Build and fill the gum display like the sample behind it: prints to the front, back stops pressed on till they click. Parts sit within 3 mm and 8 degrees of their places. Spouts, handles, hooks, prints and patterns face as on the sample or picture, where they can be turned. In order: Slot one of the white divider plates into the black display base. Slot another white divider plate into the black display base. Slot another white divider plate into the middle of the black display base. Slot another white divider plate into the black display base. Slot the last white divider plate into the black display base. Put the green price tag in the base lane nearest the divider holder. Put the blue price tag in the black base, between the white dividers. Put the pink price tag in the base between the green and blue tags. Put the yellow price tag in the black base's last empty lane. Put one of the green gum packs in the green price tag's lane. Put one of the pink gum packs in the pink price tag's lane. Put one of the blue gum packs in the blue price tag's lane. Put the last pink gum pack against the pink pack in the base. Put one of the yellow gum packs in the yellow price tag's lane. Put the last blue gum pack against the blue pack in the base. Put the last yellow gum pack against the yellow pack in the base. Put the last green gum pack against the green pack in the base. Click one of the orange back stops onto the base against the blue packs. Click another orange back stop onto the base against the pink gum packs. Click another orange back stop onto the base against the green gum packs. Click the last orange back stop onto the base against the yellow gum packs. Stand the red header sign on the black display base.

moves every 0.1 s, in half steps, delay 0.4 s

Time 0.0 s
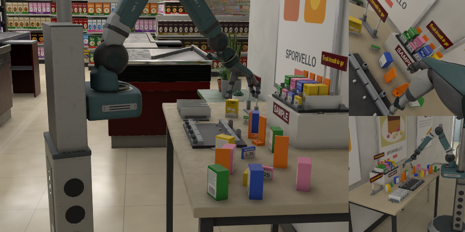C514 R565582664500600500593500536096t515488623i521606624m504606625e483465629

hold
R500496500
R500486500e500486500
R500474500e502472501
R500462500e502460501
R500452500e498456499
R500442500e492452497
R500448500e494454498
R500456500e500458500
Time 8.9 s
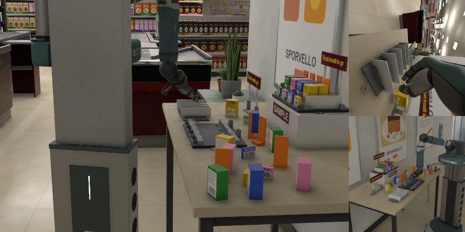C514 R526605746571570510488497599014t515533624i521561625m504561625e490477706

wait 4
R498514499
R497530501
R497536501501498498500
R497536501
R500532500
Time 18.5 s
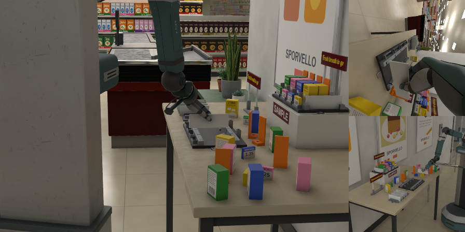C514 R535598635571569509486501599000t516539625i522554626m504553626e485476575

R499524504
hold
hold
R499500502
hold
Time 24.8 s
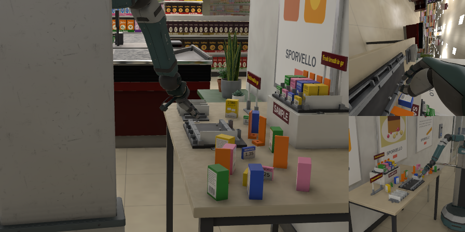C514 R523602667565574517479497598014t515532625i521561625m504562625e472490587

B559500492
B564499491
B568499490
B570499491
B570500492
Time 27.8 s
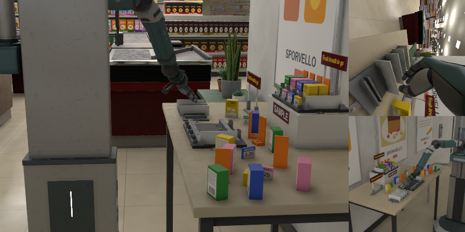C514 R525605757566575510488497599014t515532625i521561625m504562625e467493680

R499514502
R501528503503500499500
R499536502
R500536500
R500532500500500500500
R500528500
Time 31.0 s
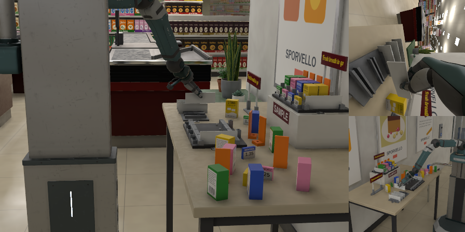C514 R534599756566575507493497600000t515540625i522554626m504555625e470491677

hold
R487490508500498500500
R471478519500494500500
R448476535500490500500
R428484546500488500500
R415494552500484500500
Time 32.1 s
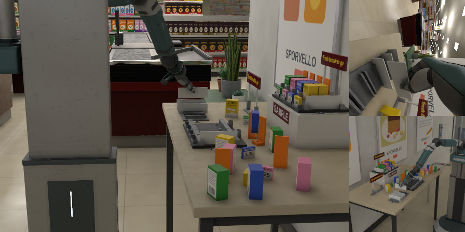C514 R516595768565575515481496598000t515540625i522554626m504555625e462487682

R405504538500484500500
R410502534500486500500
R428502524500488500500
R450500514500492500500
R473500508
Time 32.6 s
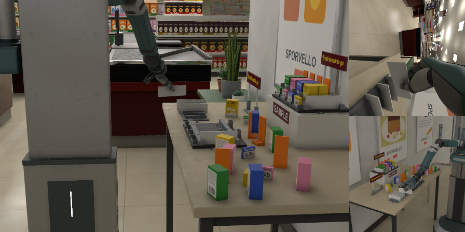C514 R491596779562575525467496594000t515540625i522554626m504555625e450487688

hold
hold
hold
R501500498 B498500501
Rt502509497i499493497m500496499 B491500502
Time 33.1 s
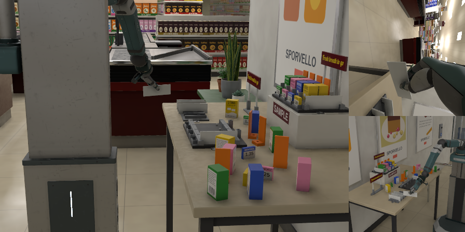C514 R480596783560575529461496592000t515540625i522554626m504555625e445487689

R501498498 B481500504
B471500506
B461500507
B453500508
B446499510
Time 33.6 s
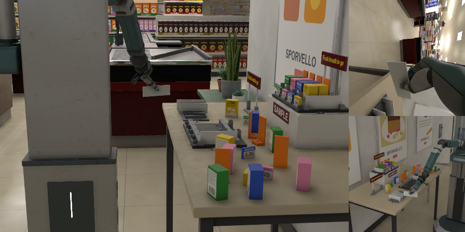C514 R479597780560575529461496592000t515540625i521554626m504554626e445487686

B440499512
B435499511
B432499510
B430499511
B430499511
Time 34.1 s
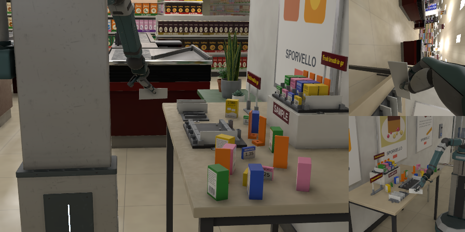C514 R475597753559575531457496590000t516539625i521554626m504554626e445487661

B431499512
B434499511
B438499510
B443500509
B450500508
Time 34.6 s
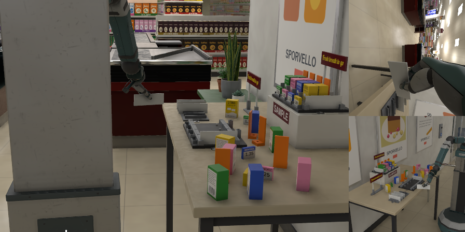C514 R472596721558575534454496589000t516539625i521554626m504554626e446487625

B458500508
B466500507
B476500505
B486500503
B495500499
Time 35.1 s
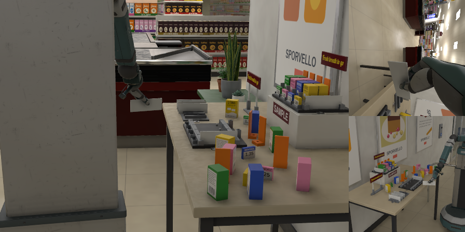C514 R471596694556575535451496587000t516539625i521554626m504554626e448487598

B500500487
B501500470
R503500499 B501500453
R506500499 B500500441
R503500499 B500500433
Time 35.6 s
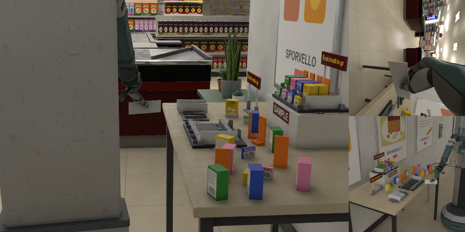C514 R473596688557575535451496587000t516539625i521554626m504554626e450487591

R500500500 B500500431
B500500434
B500500442
B500500454
B500500471
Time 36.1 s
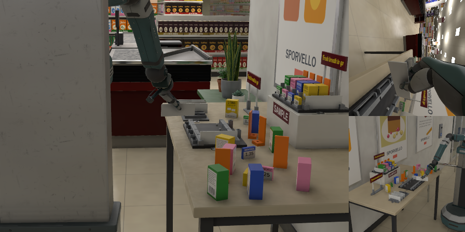C514 R514597675563575522471496596000t516539625i521554626m504554626e470487586

R497500501 B500500488
R496498502
hold
R500500500
hold
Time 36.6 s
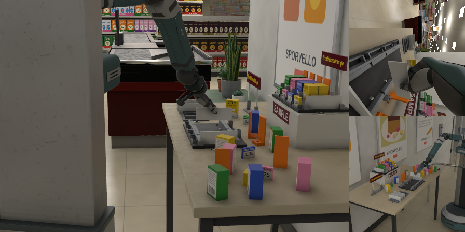C514 R539597662565575513485496599000t516539625i521554626m504554626e483487580

hold
Rt501509497i499495498m500497499
hold
hold
R503514499
R504528498
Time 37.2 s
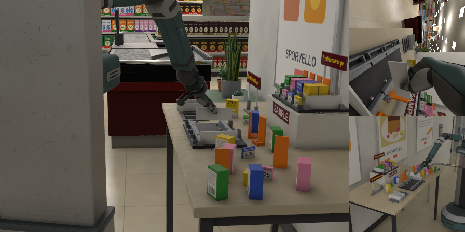C514 R539597663565575513485496599000t515539625i521554626m504554626e483487580

R507542497
R507548497499502502500
R507542497
R504530498
R501514498
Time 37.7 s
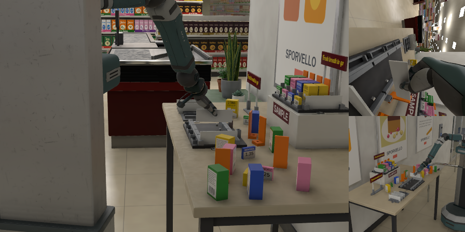C514 R539601662565575513485496599000t515540625i521555626m504554626e483492581

hold
hold
R500500500
hold
hold
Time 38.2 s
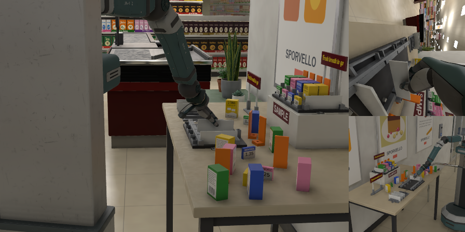C514 R541609662565575512486496599000t515540625i521555626m504554626e484499581

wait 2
R500500500498498496500t500509498i500494498
R499502502497494493500
R497502501497494493500
R497502501499496494500
R498500499499498497500
hold
R500500500
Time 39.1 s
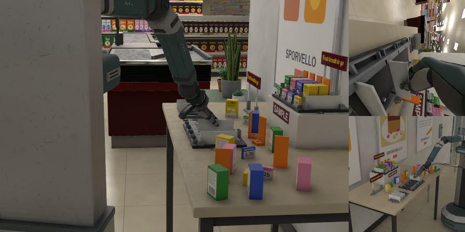C514 R540609662567573513483499598000t515540625i521555626m504554626e484499581

hold
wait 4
R502496501499502502500
R503494499498504506500
R503492499497504508500
R503494499498504506500
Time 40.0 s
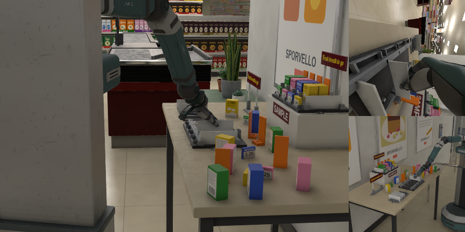C514 R540609662568572513482499598000t515540625i521555626m504554626e484499581

R502494501
R500498500
R500500500499500502500
R500500500
R500500500500500500500
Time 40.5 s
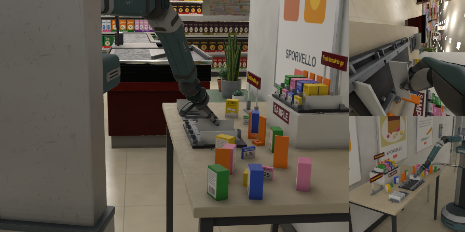C514 R541608662565576510485500599000t515540625i521555626m504554626e484498581

hold
hold
hold
hold
R500502500
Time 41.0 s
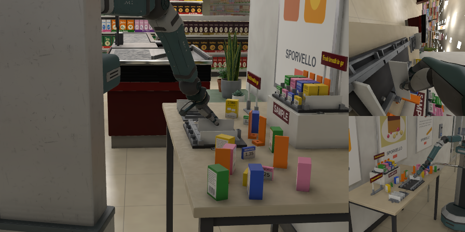C514 R541608662564576510485500599000t515540625i521555626m504554626e484498581

R500504500
R500510500
R498514499
R498518499
R499520502
R499522502
R500520500
R500512500
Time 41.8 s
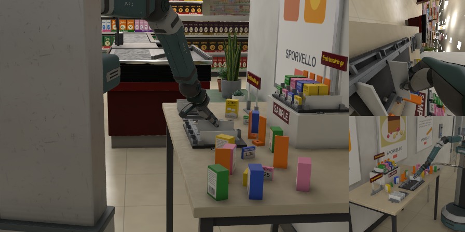C514 R541611662564576510485500599000t515540625i521555626m504554626e484500581

hold
hold
hold
hold
hold
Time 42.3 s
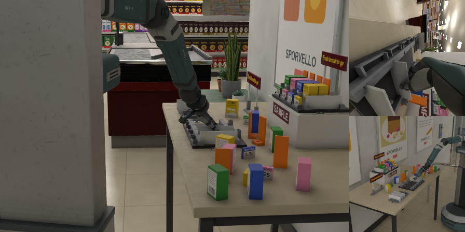C514 R540615662564576510485500599000t515540625i521555626m504554626e484505581

Rt500504499i500497499m500498499
Rt501500500i500499500m500499500
Rt500498500i500502500m500502500
Rt500496500i500504500m500505500
Rt500492499i500509499m500509499
Ri500507499m500506499
Rt500496499i500503500
hold
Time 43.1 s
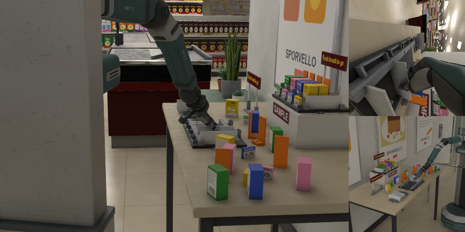C514 R541615662564576510485500599006t515537625i521557626m504557626e484505581

R500488500t500501500
R500466500i500499500
R510442492500502500500m500499500
R525426481501506498500
R545434461501508498500
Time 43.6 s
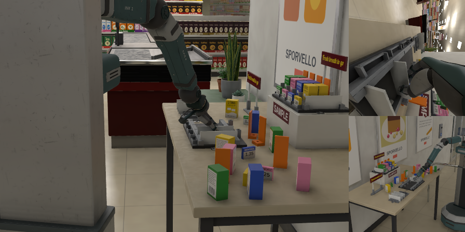C514 R541614662564576510485500599015t515532624i521562626m504562625e484504581

R565456442501512498500
R575478430501516498500
R578488427502516497500
R568494434502514497500
R550498447499510497500
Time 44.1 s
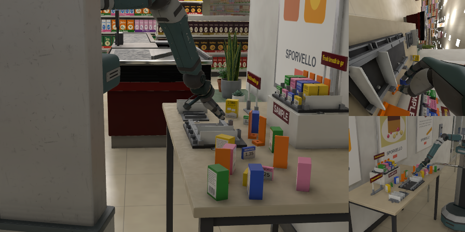C514 R549599655566575507491499600014t515532625i521562626m504561625e488489577

R529500467498506499500
R513500484
hold
hold
hold
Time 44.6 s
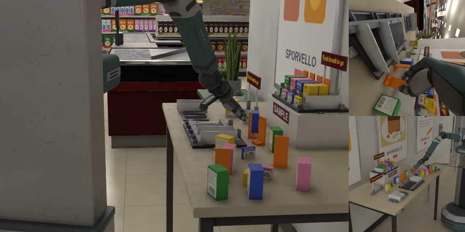C514 R564597640568574501501498600014t515532625i521562626m504561625e495486571

B500500503
B500500514
R500500500 B500500531
R499500502 B500500547
R496500502 B500500559
B500500567
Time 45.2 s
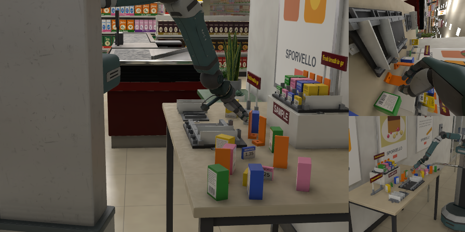C514 R562597641568574501500498600014t515532625i521562626m504561625e494486571

B500500570
B500500567
B500500560
B500500549
B500500534
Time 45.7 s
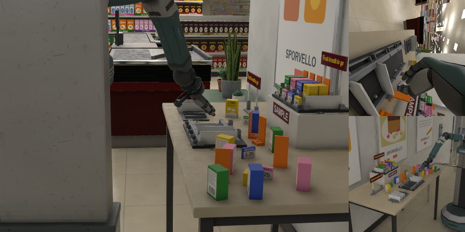C514 R527597665566574516479498598014t515532625i521562626m504561625e476486582

R502500501 B500500517
R503500499 B503500503
R503500499 B510500497
B519500496
B528500495
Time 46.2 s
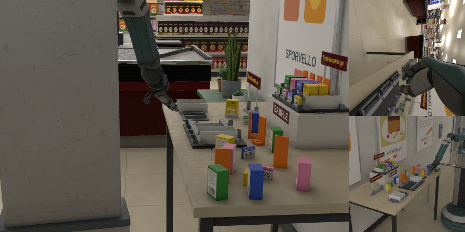C514 R500597677563574526463498593014t515532625i521562626m504561625e462486587

B536500493
B544500492
B551499491
B557499490
B562499490
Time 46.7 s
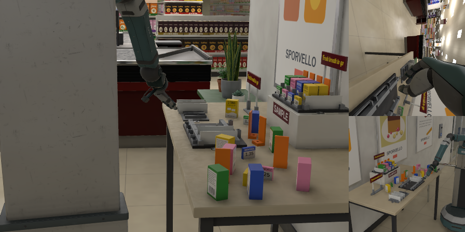C514 R500597689563574525465498594014t515532625i521562626m504561625e461486598

B566499490
B569499489
B571499489
B571499489
B571499488
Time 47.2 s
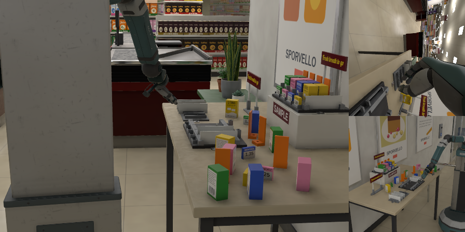C514 R501597718564574522469498595014t515532625i521562626m504561625e458486627

B570499489
B567499490
B563500490
B557500491
B551500491
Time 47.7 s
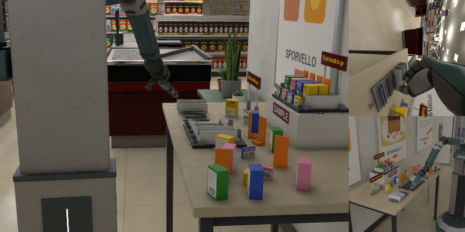C514 R503597748565574520473498596014t515532625i521562626m504561625e457486663

B545500491
B538500493
B529500494
B520500496
B511500498
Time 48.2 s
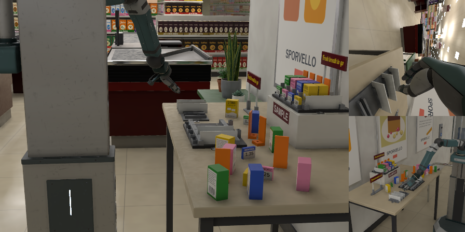C514 R505597775565574517476498597014t515532625i521562626m504561625e456486691

hold
hold
hold
hold
hold
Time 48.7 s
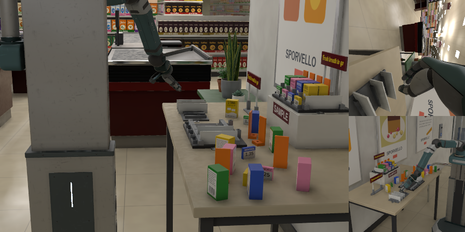C514 R506597784566574517477498597014t515532625i521562626m504561625e456486700

R514500490500502500500
R530500477501506498500
R547504462502508497500
R557510451502510497500
R559520448502512497500
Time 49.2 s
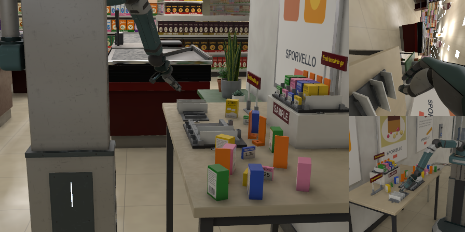C514 R508597782566573516478498598014t515532625i521562626m504561625e457486700

R553528453501510498500
R537534467501508498500
R518530483
R507518493
R502506497
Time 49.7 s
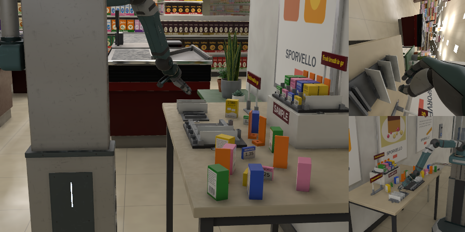C514 R521601771569572511486497599014t515532625i521562626m504561625e464488696

hold
R500500500
hold
hold
hold
